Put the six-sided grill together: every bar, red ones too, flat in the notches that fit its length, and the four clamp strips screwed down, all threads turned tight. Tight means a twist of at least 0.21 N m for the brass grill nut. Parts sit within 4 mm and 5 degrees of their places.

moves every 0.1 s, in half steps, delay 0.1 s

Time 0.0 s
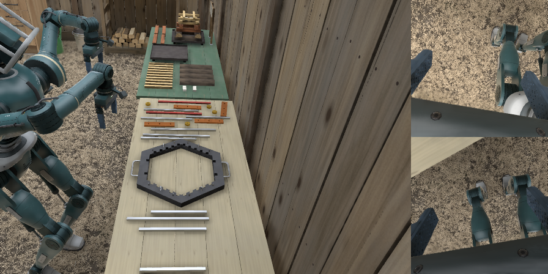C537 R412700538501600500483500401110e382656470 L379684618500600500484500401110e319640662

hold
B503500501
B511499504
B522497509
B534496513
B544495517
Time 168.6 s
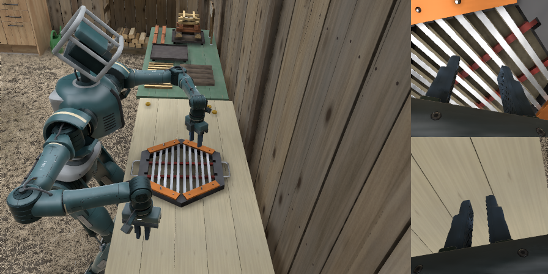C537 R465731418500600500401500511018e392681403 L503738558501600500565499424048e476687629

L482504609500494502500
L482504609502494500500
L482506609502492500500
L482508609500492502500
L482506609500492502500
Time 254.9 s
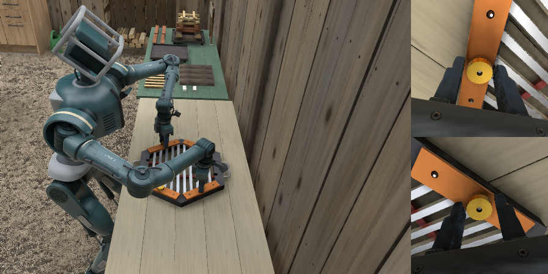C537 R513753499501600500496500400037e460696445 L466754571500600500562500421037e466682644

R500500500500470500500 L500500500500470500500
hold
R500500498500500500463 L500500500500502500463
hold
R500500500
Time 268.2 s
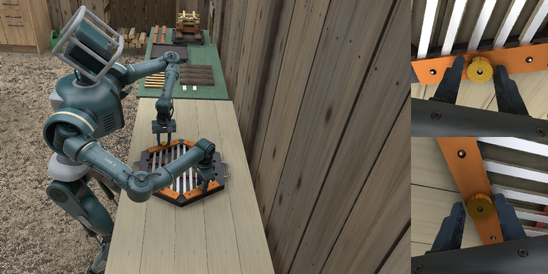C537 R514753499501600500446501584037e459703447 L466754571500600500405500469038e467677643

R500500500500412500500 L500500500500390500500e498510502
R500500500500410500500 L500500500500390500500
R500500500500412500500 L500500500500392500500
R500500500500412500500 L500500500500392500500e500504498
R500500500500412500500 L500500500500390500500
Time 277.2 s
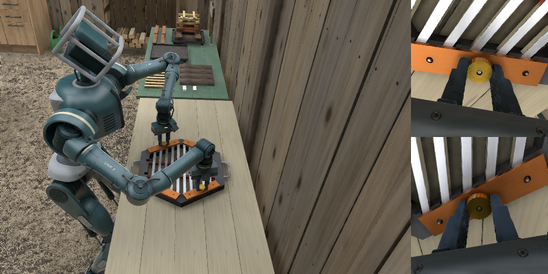C537 R513753499501600500595499531027e458710449 L466754570500600500409500459028e467678643

R500500502500506500500 L500500502500602500500
R500500500500506500500 L500500502500600500500
R500500500500506500500 L500500502500600498500e501490494
R500500500500508500500 L500500502500600498500
R500500500500508500500 L500500502500602498500
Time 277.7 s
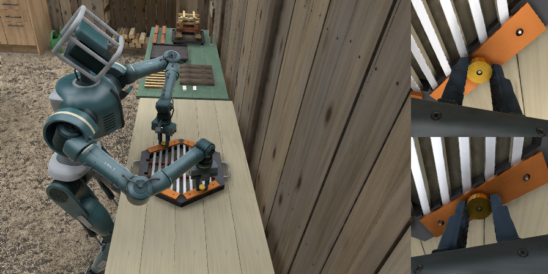C537 R513753499501600500596499527027e458710449 L466754570500600500413500550028e467675642

R500500502500506500500 L500500502500602498500
R500500502500506500500 L500500502500602500500e501488496
R500500502500508500500 L502500502500602500500
R500500500500508500500 L502500502500600498500e501488494
R500500500500506500500 L502500502500596498500
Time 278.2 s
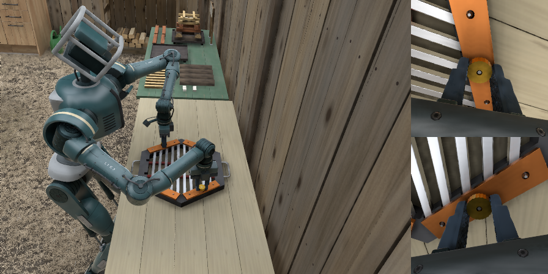C537 R513753499501600499598499522028e458710449 L466754571500600500490500600028e467673641

R500500500500506500500 L500500502500578500500
L500500502500556500500
L500500502500538500500
R500500500500504500500 L502500502500526500500
hold
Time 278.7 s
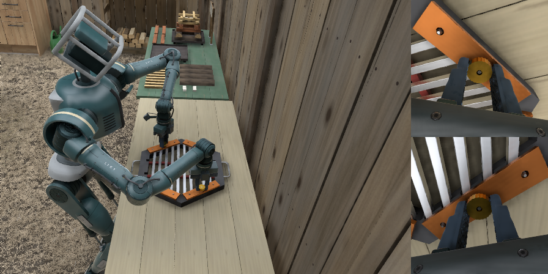C537 R513753499501600499598499520028e458710449 L466754571500600500544500590028e468672641

L500500502
hold
hold
R500500500500508500500 L500500502500508500500
R500500500500514500500 L500500502500514500500
R500500500500514500500 L500500502500514500500e501492494
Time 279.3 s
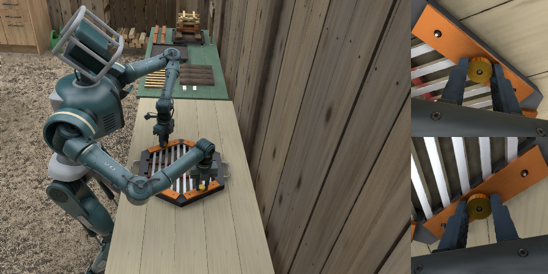C537 R513753499501600500599499517028e458710449 L466754571500600500550500587028e468672641

R500500500500512500500 L500500502500512500500
hold
L500500502502504500500
hold
hold
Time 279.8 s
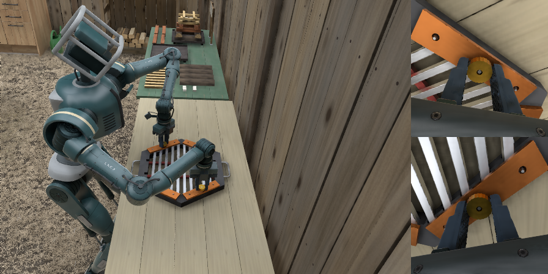C537 R513753499501600500599499511028e458711449 L466754571500600500556500583028e468670640

R500500502500502500510 L500500502500502500510
R500500502500502500509 L500500502500502500509
hold
hold
R500486498 L500488498
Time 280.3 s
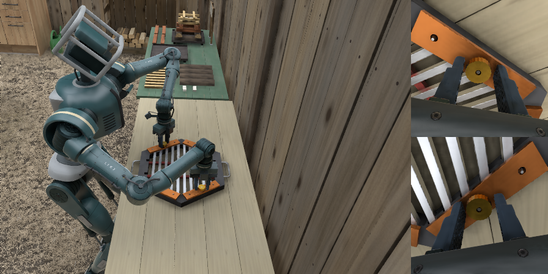C537 R513753499501600500599499510037e458711449 L466755571500600500556500583037e468670640

R500460498 L500464500
R494434489e507458481 L502438510500488498500
R483416472e500432455 L506420523500470500500
R469418449500500500533e487420433 L512420545500458500533
R453440429e464438419 L520436568500456500500
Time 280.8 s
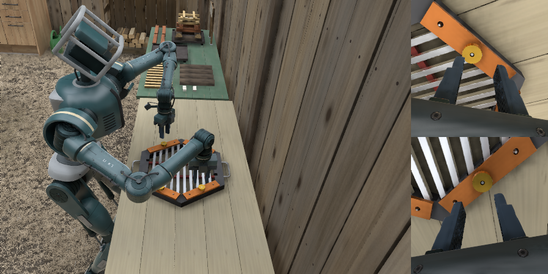C537 R511738494502600500599498510038e458702445 L467740574500600500543500590037e462665645

R443464416500500502500e445470418 L525456585500456500500
R440482409e431488418 L528474593500454500500
R439494405 L531488596502454502500
R439500407500500502500 L531496598502456502500
R441500407 L531500600502458500500
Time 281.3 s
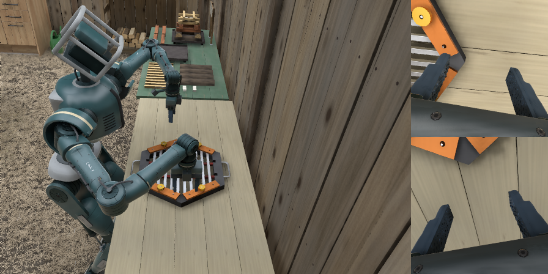C537 R495731470501600500599499510070e443693423 L474731599500600500502500600070e440669663

R441500405 L529502600502460500500
R439500405 L532502602502462500500
R439500407500500502500 L532502602502466500500
R440500409 L531502598502468500500
R439500407 L528502591502472500500
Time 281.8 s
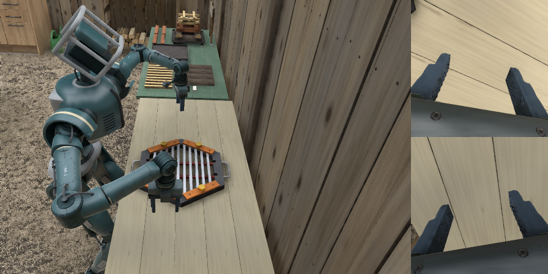C537 R479731444501600500599499510070e417690407 L482731626500600499466500594070e422680670

R444500410 L525502577502478500500
R447500416 L518502560502486500500
R455500429 L511502539500492500500
R464500445 L505500517
R478500465 L503500504
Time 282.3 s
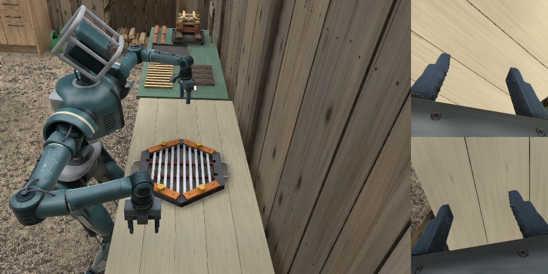C537 R464731422500600500599500510070e393683403 L486731642500600499452501588070e417682671

R491500485
hold
R500500500
hold
hold
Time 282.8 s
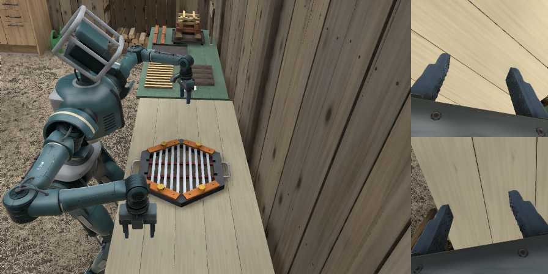C537 R462731419500600500599500510070e389681403 L487731642500600500452500588070e417682671

hold
hold
hold
hold
hold
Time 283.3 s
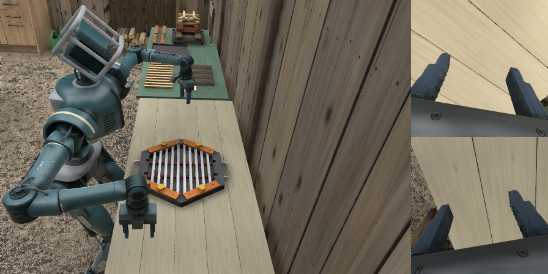C537 R462731419500600500599500510070e389681403 L487731642500600500452500588070e417682671

done
